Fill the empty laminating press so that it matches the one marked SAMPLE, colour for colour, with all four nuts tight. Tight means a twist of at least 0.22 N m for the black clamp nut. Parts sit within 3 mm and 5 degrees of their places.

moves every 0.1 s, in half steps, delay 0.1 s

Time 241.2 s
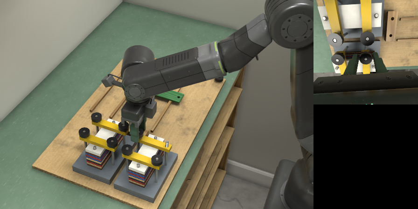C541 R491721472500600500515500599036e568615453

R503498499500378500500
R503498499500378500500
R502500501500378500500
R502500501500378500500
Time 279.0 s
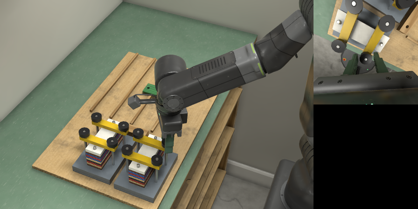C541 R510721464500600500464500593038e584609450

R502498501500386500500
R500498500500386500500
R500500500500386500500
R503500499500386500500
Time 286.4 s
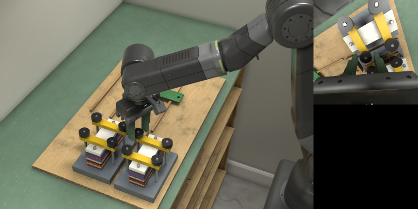C541 R491721472500600500427500432038e568615453

hold
hold
hold
hold
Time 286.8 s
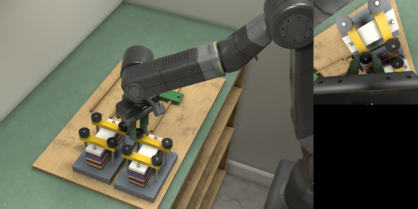C541 R491721473500600500427501432027e568615453

hold
R503498499499526502500
R503498499499574502500
R503498499499608502500
R503498499500620500500
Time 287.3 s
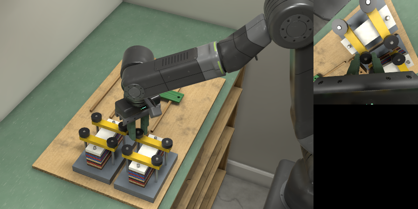C541 R491721473500600500408500460027e568615453

R503498499502620501500
R503498499502620501500
R501498498502622501500
R501498498502622501500
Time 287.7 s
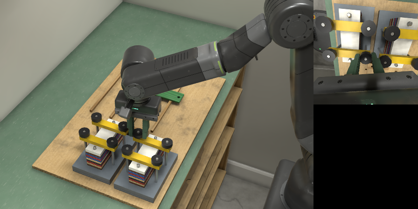C541 R491721473500600500406500534027e568615453

R500498500502622501500
R500498500502622501500
R500498500502622501500
R500498500502622501500
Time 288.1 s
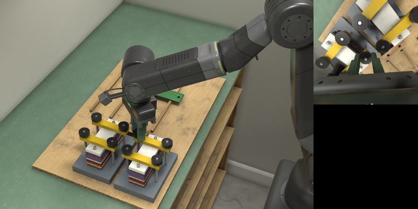C541 R491721473500600499467501594027e568615453

R500498500501622498500
R500498500501624498500
R500498500500598500500
R502498501502552501500
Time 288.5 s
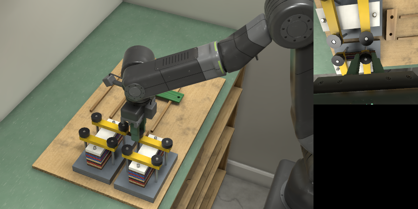C541 R491721472500600500558500582028e568615453

hold
hold
hold
R503498499500506500510
R503498499500504500507
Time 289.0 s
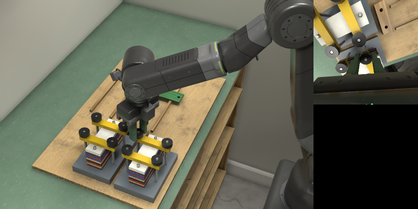C541 R491721473500600500567500574029e568615453

hold
hold
hold
hold
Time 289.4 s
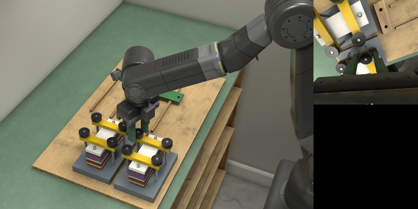C541 R491721472500600500568500573036e568615453

R502486501
R502464501
R510432494500498500540
R526398482500494500540
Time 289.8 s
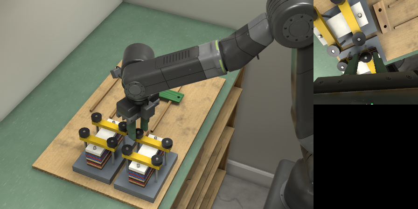C541 R491716472500600500568500573036e572613453

R553392463500484500540
R582410442500474500540
R600430430498468499540
R605438425498466499540
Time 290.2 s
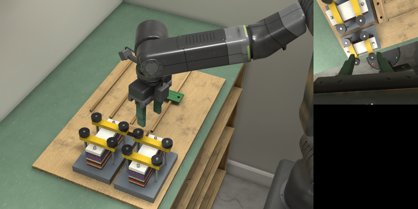C541 R501698465500600501560500580063e587608451

R592448437498470499528
R567462453501478498500
R541478472499488497500
R516492488499494497500
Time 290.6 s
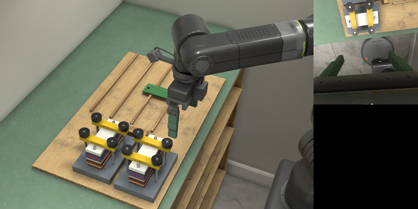C541 R520686451499600501541500591110e611606451

hold
hold
hold
R502500501
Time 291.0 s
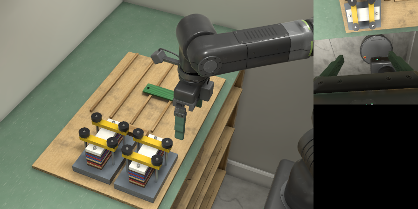C541 R521686450500600500540500592110e611606451

hold
hold
hold
hold
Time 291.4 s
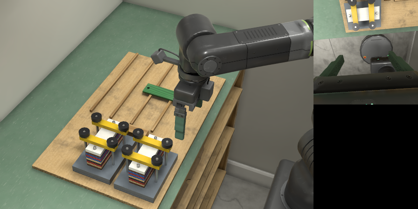C541 R521686450500600500540500592110e611606451

hold
hold
hold
hold
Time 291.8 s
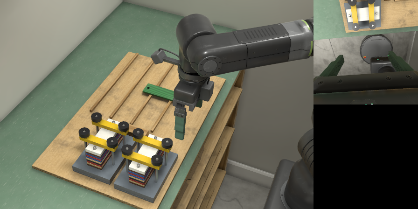C541 R521686450500600500540500592110e611606451

done
